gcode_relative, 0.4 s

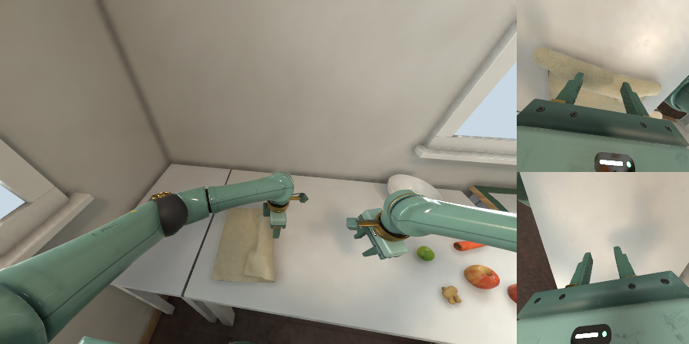R 412 -263 160, 15 2 -99, 95 27 14, 39. L 477 -3 98, 1 0 -100, -99 -13 0, 68. Base. Head 8 42. Camera 137 11 659, 74 10 -67, 14 -99 0

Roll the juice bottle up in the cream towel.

T1 G91 G1 X-8.3 Y-7.9 Z-2.0 A0.1 B0.0 C-5.5 S39.4
T2 G91 G1 X7.2 Y-4.6 Z-8.7 A-0.1 B0.5 C-4.8 S68.3
